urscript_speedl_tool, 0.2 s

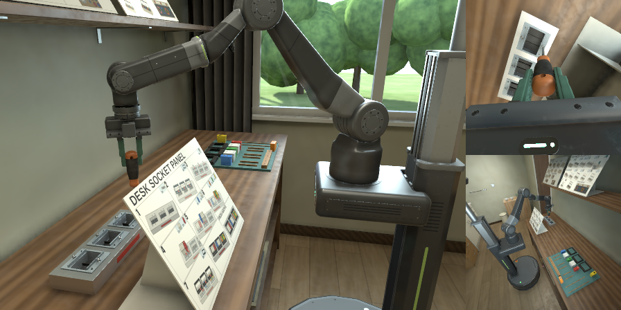R -274 313 885, 0 100 0, 96 0 29, 31. Base. Camera 541, 0 32 95, 100 0 0

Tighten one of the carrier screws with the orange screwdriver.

speedl(in_tool([0.003, 0.001, 0.001, -0.01, -0.01, -2.03]), a=5)
rq_move(205)
set_base([0.000, 0.000, 0.00])
